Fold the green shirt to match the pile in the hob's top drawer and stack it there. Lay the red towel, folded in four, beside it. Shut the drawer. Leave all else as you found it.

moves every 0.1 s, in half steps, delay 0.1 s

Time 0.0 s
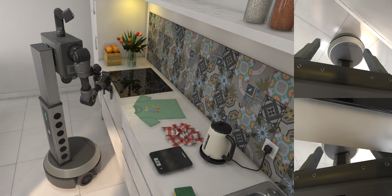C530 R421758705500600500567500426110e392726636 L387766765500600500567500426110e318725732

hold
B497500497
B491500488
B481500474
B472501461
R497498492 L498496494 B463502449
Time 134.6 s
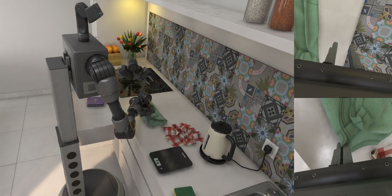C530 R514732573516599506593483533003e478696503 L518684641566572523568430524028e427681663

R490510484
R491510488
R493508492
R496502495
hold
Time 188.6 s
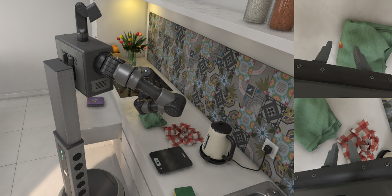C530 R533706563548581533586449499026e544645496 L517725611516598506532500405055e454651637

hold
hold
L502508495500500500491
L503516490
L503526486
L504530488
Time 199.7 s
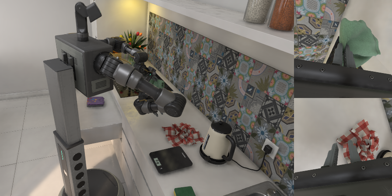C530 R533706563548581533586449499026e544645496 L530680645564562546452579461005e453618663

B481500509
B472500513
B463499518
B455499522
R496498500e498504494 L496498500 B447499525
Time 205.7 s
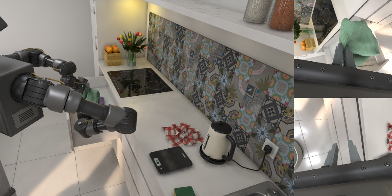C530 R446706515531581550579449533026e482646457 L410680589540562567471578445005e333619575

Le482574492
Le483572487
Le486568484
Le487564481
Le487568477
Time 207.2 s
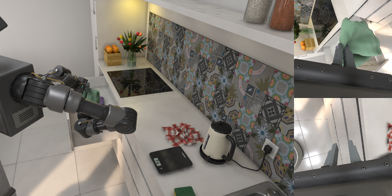C530 R446706515531581550579449533026e482646458 L410680589540562567471578445005e321659564

L492500496
L482502492
L467504485502502499500
L454508479
L444510476501502502500
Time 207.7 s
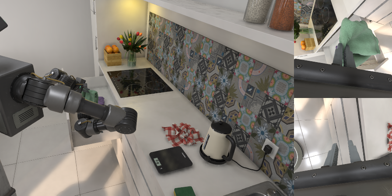C530 R446706515531581550579449533026e482646457 L406680587541562567471579446005e316665563

L442510475501502502500
L442510475503502503500
L443510474503502501500e453542470
L443510474501502502500e452542469
L443510474501502502500e453540466
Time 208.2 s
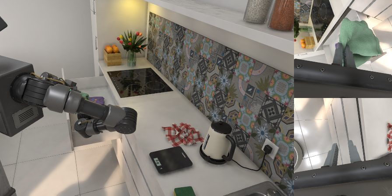C530 R446706515531581550579449533026e482646457 L392683581541562567469579447005e306677555

L443508474503502501500
L442510475503502501500
L442510475501502502500
L442512475501502502500
L443510474501502502500
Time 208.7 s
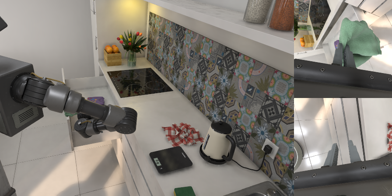C530 R446706515531581550579449533026e482646458 L378685575542562567467579448005e294686547

L443510474503504501500
L446510475
L449508478501502502500
L457508482
L467506486501502502500
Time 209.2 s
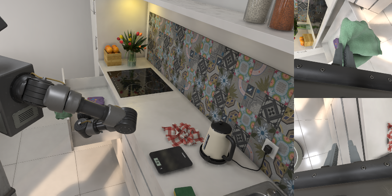C530 R446706515531581550579449533026e482646458 L365688569543562566464579450005e281691541

L479504491
hold
hold
hold
hold
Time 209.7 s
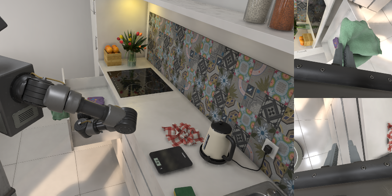C530 R446706515531581550579449533026e482646457 L362688567543562566464579450005e277692539

hold
hold
B500500503
B500500512
B500500525
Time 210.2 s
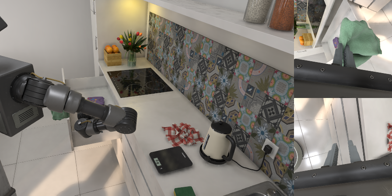C530 R446706516531581550579449534026e482646458 L361688567543562566464579450005e277692539

L496500501 B500500537
R497500503e498506494 B500500548
Re498508494 B500500558
R496500501 B500500566
R498498501 L497498499 B500500572
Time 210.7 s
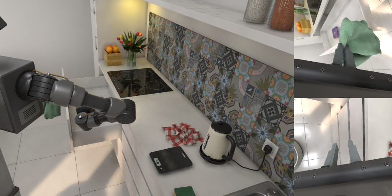C530 R434707533522581554573449546026e480647478 L343688571532562572472579445005e265692530

B500500578
L497500499500498500500 B500500581
B500500582
B500500582
R500500500 B500500581
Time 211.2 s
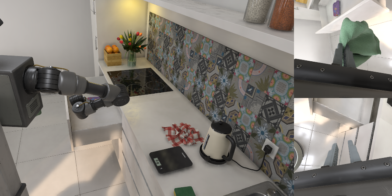C530 R408706559506581558557449564026e469646518 L309688569510562578489579439005e247692509

L500498500 B500500577
B500500570
B500500563
B500500555
B500500545
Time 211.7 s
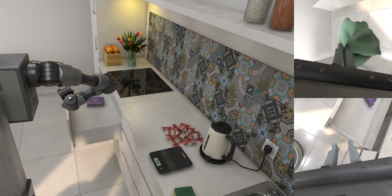C530 R379706575491581558539449577026e447647552 L281688560490562578505579439005e236692485

L502500499 B500500534
R504500499 B500500522
L503500501
Re498494505 L504498500 B502500502
L504498500 B507500499
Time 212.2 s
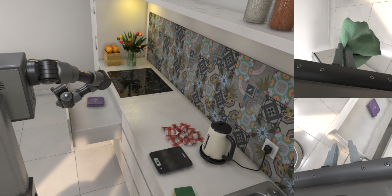C530 R368706579486581557532449580026e436647564 L272688555483562577510579439005e233692475

B513500499
B519500499
B525500499
R499500503 L497502503500502500500 B530500500
B536500500
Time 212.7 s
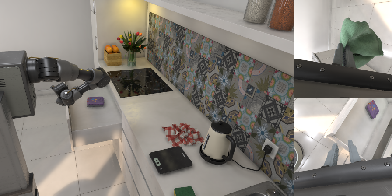C530 R366706587486581557532449580026e433646571 L269688564483562577510579439005e231692482

B540500499
B546500499
B550500499
B555500500
B558500499
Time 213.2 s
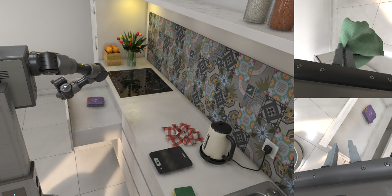C530 R358706608486581557532449580026e426646591 L261688585483561577509579439005e223692502

B563500499
B565500499
B569500500
B572500499
B574500499
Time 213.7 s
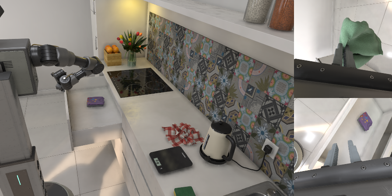C530 R346706640486581557532449580026e414646622 L250688617483561577509579439005e212692533

B576500499
B577500499
B579500499
B578500499
B578500499
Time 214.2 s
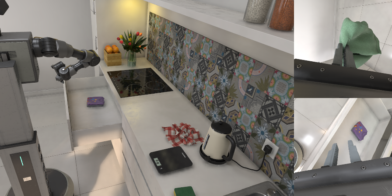C530 R333706677487581557533449580026e401646658 L236688654484561577509579439005e198692570

B579500499
B579500499
B577500499
B575500499
B573500499
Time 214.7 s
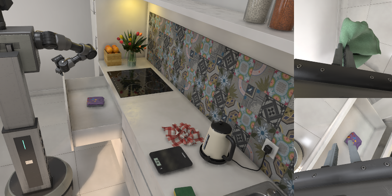C530 R320706714487581557533449580026e388646695 L223688692484562577509579439005e184692608

B569500499
B567500499
B563500499
B561500499
B556500500
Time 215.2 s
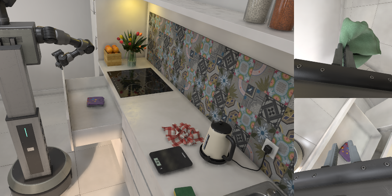C530 R308706747487581557533449580026e376646729 L211688725484562577509579439005e172692642

B553500500
B547500500
B542500499
B537500499
B532500499
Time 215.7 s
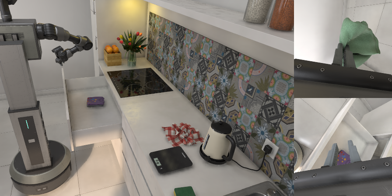C530 R300706770487581557533449580026e367646753 L203688749484562577509579439005e163692666

B527500500
B521500500
B515500500
B509500500
hold
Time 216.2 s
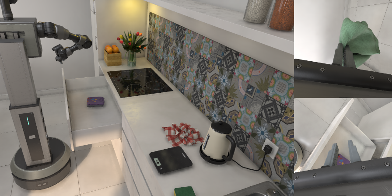C530 R296706781487581557533449579026e363646765 L199689760485562577509579439005e159692679

B502500496
B504500490
B507500481
B509500473
B511500465
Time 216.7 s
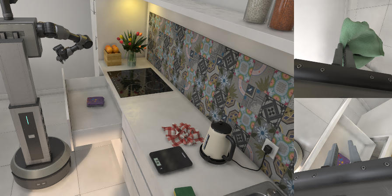C530 R300706781489581558536449578026e365646764 L202688763487561578506579439005e159692684

R502500499 L503500501 B514499458
B517499452
R504500499 L503498501 B519499446
B521499441
B523499435
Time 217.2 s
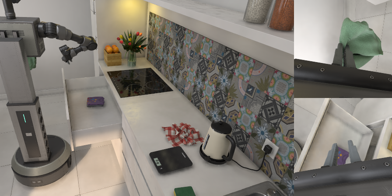C530 R318706780499581559549449571026e378646753 L218688779500561579496579439005e162692706

L502500499 B525498429
B526498423
B527498421
B528498419
B530497415
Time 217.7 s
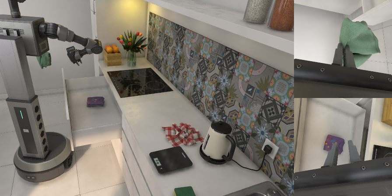C530 R345706773514581557566449556026e396646732 L249688797521561576480579442005e175692741

R499500498 B531497413
B531497413
R502500499 B530497414
B531497413
L501498497 B531497414
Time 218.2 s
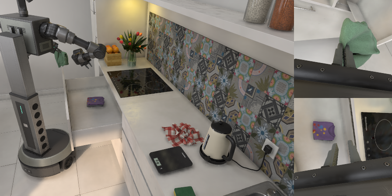C530 R373706755531581549580449533026e409646700 L290688808544562566463579451005e201692777

B530497414
B529497418
B528498421
B527498424
B525498426
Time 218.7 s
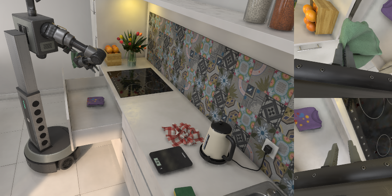C530 R394706731545581538586449508026e411646667 L330688806561562550450579464005e237692803

B524498429
B522498436
R500500500 L498500501 B521498442
B519498448
B516499454
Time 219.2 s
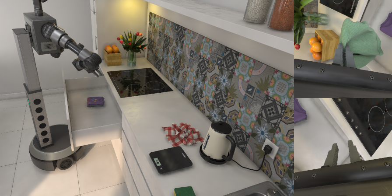C530 R405706708552581526585449487026e406646641 L360688796571562534443579477005e270692815

B513499462
R498498501 B511499468
L496498500 B508499474
R501500502 B505499482
R499500503 L497498503 B503499490
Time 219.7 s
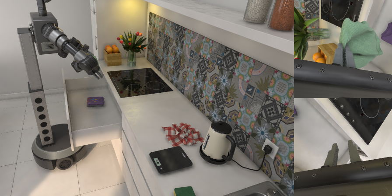C530 R408706696555581520583449477026e401646628 L374688789575562525441579483005e289692819

hold
hold
hold
L499500498
hold
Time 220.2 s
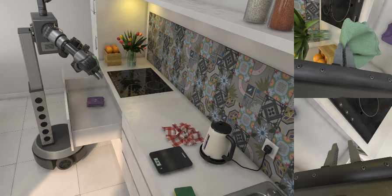C530 R408706695555581520583449476026e401646627 L375688789575561525441579484005e291692819

hold
hold
hold
B500500500
hold
